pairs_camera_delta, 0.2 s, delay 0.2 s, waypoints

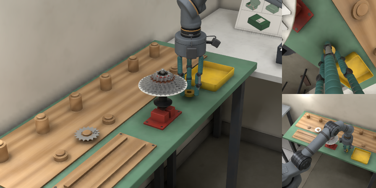R 163 -15 1584, 3 88 48, -85 -23 48, 38. Base. Camera 775, -3 -88 -48

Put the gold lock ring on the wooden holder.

position x=+0 y=+4 z=+2 rotation rx=+0.1 ry=-0.2 rz=+0.0 grip=-5
